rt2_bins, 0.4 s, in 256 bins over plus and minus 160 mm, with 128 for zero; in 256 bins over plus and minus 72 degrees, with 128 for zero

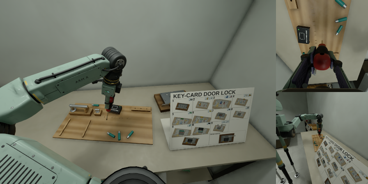R 627 104 949, 5 26 -96, -98 20 0, 30. Base. Camera 239 -8 1354, 74 -8 -66, -10 -99 0

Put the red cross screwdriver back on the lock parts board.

0 126 136 114 129 128 130 198 128 128 128
